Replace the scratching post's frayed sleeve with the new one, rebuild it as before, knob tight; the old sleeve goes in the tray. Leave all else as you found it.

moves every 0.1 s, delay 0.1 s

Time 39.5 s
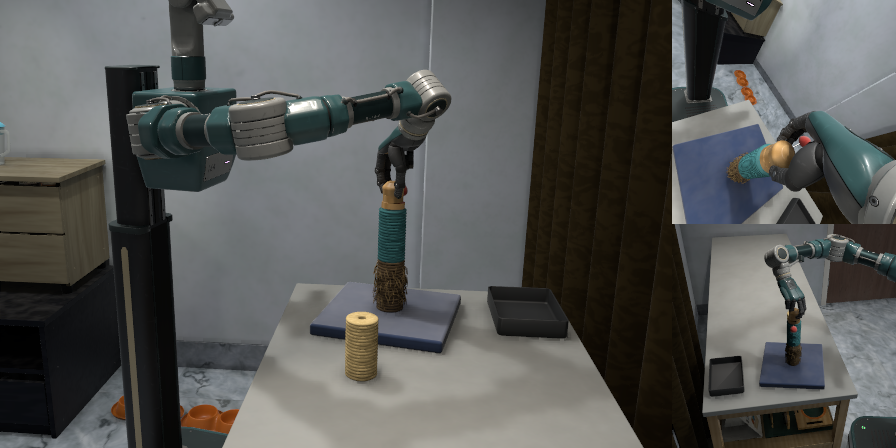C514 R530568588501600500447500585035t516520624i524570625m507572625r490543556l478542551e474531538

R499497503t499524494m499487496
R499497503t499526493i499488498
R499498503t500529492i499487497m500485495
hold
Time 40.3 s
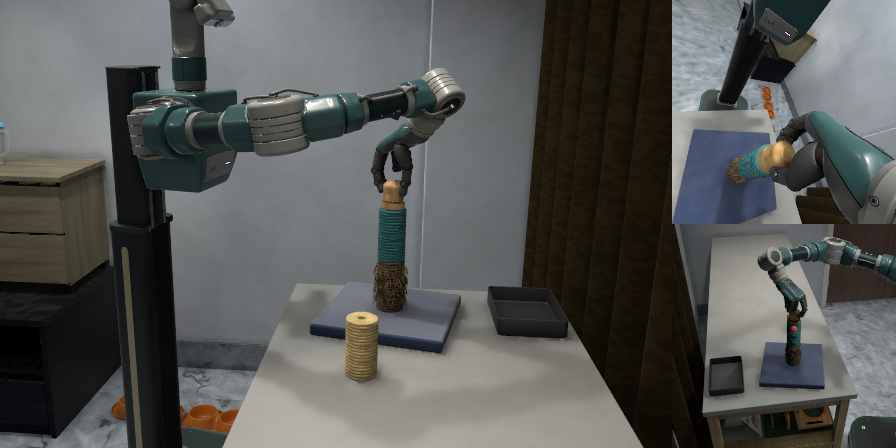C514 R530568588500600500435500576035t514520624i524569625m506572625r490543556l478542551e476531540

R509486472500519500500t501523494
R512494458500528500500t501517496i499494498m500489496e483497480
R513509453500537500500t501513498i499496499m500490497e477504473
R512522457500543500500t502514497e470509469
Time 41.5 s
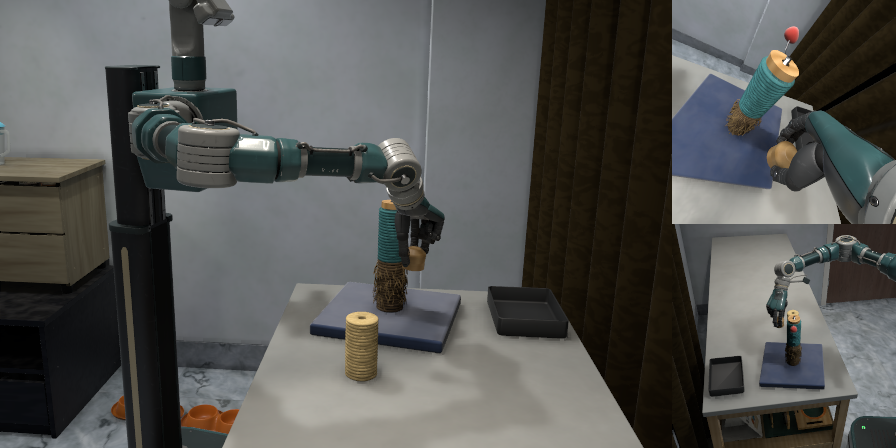C514 R538602562499600500563501578034t514521624i524568625m506572625r490543556l478542551e447542516

R499552504501528499500t503523494i499491498m500487496e500507500
R498548504501521499500t502521495i499492498
R499539503500512499500t502520495i499493498m499488496
R498529503499506500500t502519495
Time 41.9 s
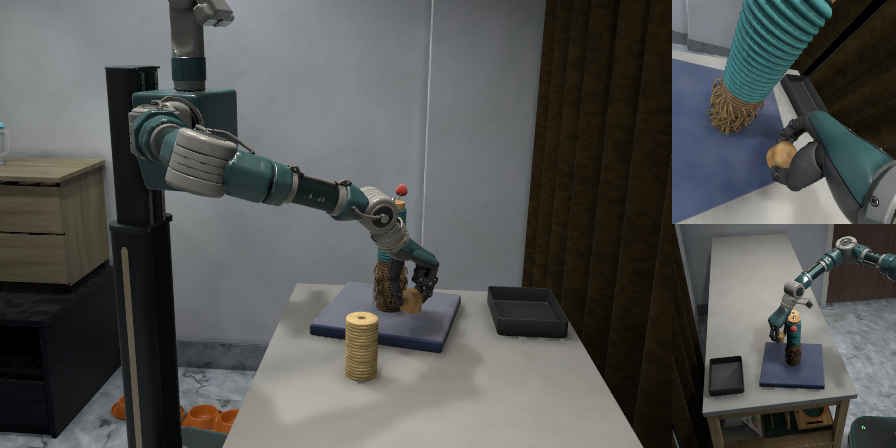C514 R538622562500600501586500550034t515521624i524568625m507572625r490543556l478542551e448545517

R499516502t502517497i499494499m500489497
R499506502t501515497i499495499m500490497
Rt501519495i499493498m500488496
Rm500489496
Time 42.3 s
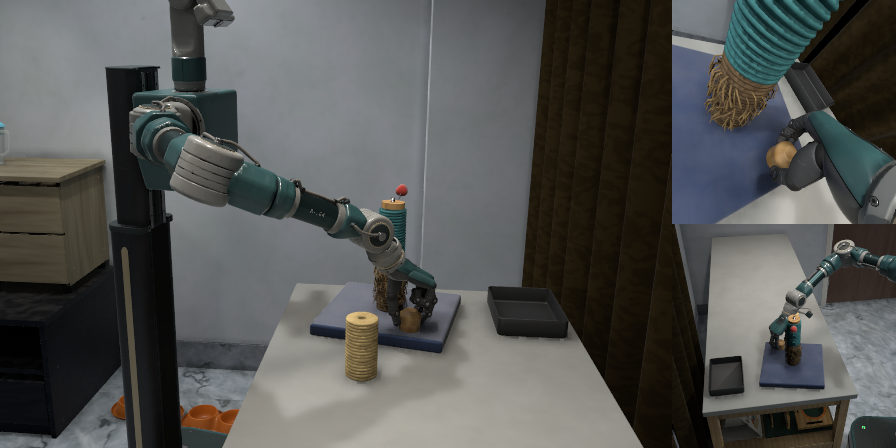C514 R538628562500600500588500548035t515521624i524569625m506572625r490543556l478542551e449547517

hold
Rt500512498i499496499m500493498
Rt500502500i500499500m500499500
R499498501t500499500i500501500m500501500
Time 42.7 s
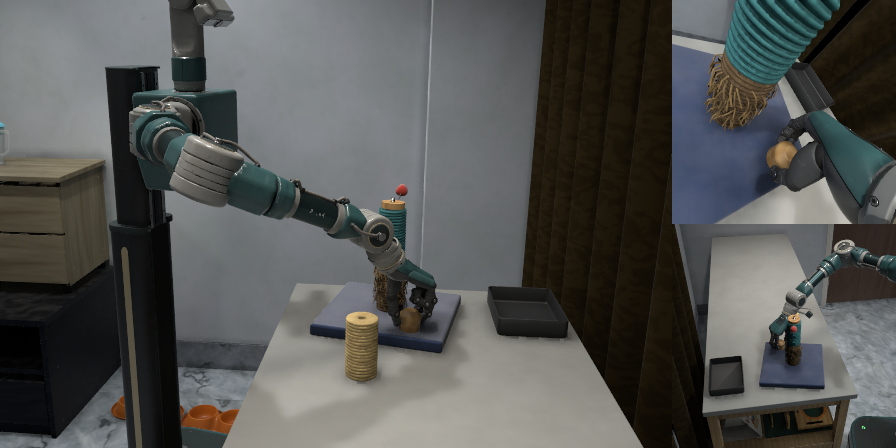C514 R538628562500600500588500548035t515521624i524569625m506572625r490543556l478542551e449547517

Rt500499500i500502500m500502500
R499493501t500499500i500502500m500502500
R499481502t500498500i500503500m500502500
R500466502500502499500t500493500i500509500m500506500r500498502l500499502
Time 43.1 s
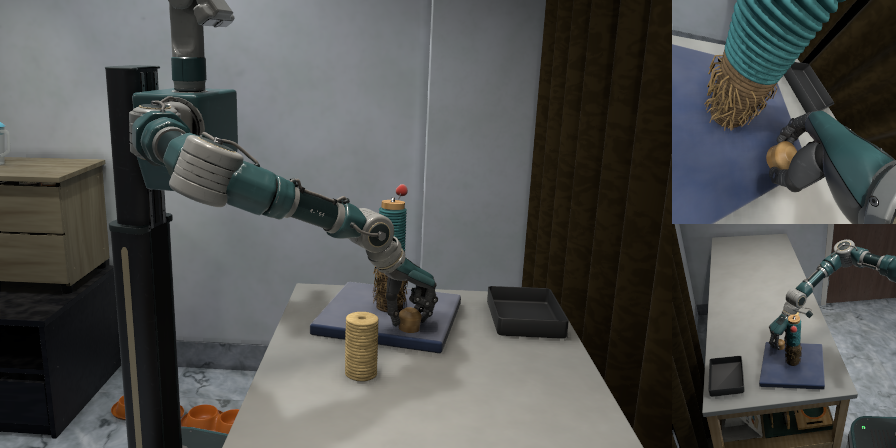C514 R537627562499600500588500548039t515519624i524571625m506575626r490543556l478542551e449546517

R500453502500507499500t500486500i500514501m500512500r500497504l500499503
R499445501500513500500t500484500i500517501m500516500r500498507l501498506e491471496
R499440501500517500500t500488500i499514500m500513500l500500504e493468498
R499439504500520500500r500500504l500500502
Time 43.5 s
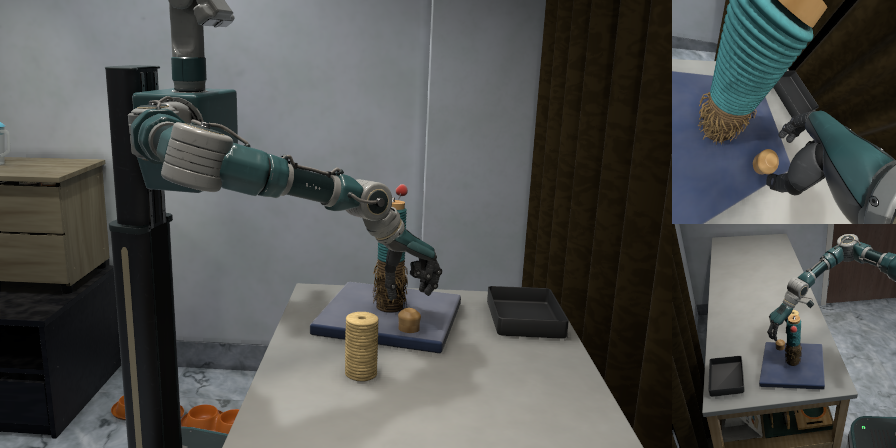C514 R538611562500600500592500540065t515506625i524585626m506586626r490540560l478540554e445539515

R497441510500522501500r500500502l500500502
R495444518500523501500i500501500r500500502
R493447528500523500500r500500502e509470510
R490451536500524500500l500500501
